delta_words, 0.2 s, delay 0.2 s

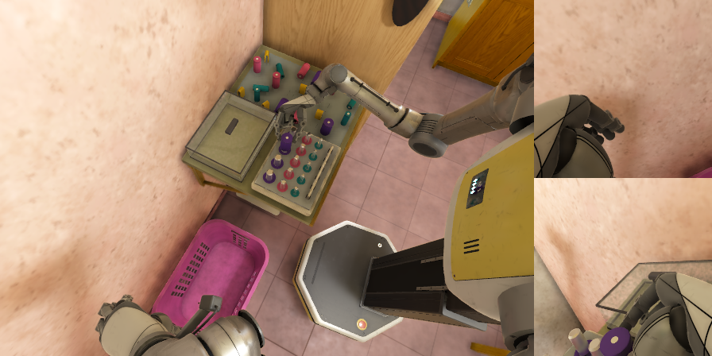R 93 823 472, -13 58 -80, -99 -2 15, 18, tips 15 28 134, 17 75 135, 7 48 68, -11 47 60. L -179 570 -39, 0 100 0, 94 0 -35, 104, tips 9 10 133, 25 -112 135, 6 -113 135, -11 -113 131. Base. Camera 950, 3 93 37, 100 -3 0

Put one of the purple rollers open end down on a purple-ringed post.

R down 16 tipaway 9 tipright 1 close 15t502515496i501486496m500500500r500499500 L right 0 tipaway 0 B500500500
